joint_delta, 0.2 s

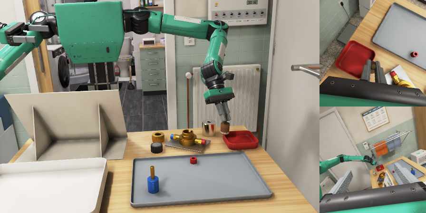R joints 41 39 -19 112 -66 60 -24, 559 -124 472, 13 99 -7, 96 -14 -23, 110. L joints 47 76 -68 98 -131 47 54, 604 555 114, 54 16 -83, 29 -96 1, 11. Torso joints 770. Base. Camera 1676 222 551, -94 6 -32, 8 100 -4

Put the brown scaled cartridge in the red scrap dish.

R497500500500500500497500 L507497478436510465498489 T502 B500500500
